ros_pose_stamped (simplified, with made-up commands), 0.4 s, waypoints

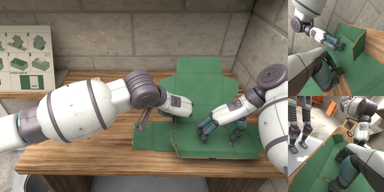R 693 -315 842, 1 0 -100, -24 97 0, 83, tips 20 7 153, 32 110 155, 7 110 154. L 734 -148 869, 51 12 -85, -23 97 0, 0, tips 23 -49 132, 28 -68 135, 9 -56 78. Base. Camera 236 -166 1379, 73 20 -65, 25 -97 -1
right_pose: {position: {x: 0.6930, y: -0.3153, z: 0.8424}, orientation: {x: -0.121, y: 0.993, z: 0.001, w: 0.003}}
right_gripper: {position: 0.0826}
right_thumb: {thumb_x: 0.0204, thumb_y: 0.0070, thumb_z: 0.1531}
right_index: {index_x: 0.0318, index_y: 0.1100, index_z: 0.1547}
right_middle: {middle_x: 0.0069, middle_y: 0.1101, middle_z: 0.1539}
left_pose: {position: {x: 0.7339, y: -0.1483, z: 0.8691}, orientation: {x: -0.110, y: 0.955, z: 0.029, w: 0.272}}
left_gripper: {position: 0.0000}
left_thumb: {thumb_x: 0.0234, thumb_y: -0.0491, thumb_z: 0.1321}
left_index: {index_x: 0.0277, index_y: -0.0676, index_z: 0.1354}
left_middle: {middle_x: 0.0087, middle_y: -0.0558, middle_z: 0.0785}
base: {forward: 0.0000, left: 0.0000, turn_left: 0.000}

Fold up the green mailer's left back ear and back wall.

right_pose: {position: {x: 0.6940, y: -0.3162, z: 0.8275}, orientation: {x: -0.114, y: 0.993, z: -0.015, w: 0.006}}
right_gripper: {position: 0.0834}
right_thumb: {thumb_x: 0.0207, thumb_y: 0.0060, thumb_z: 0.1531}
right_index: {index_x: 0.0293, index_y: 0.1093, index_z: 0.1542}
right_middle: {middle_x: 0.0054, middle_y: 0.1097, middle_z: 0.1546}
left_pose: {position: {x: 0.7079, y: -0.1564, z: 0.8493}, orientation: {x: -0.099, y: 0.912, z: 0.046, w: 0.396}}
left_gripper: {position: 0.0006}
left_thumb: {thumb_x: 0.0282, thumb_y: -0.0619, thumb_z: 0.1255}
left_index: {index_x: 0.0304, index_y: -0.0536, index_z: 0.1264}
left_middle: {middle_x: 0.0087, middle_y: -0.0558, middle_z: 0.0784}
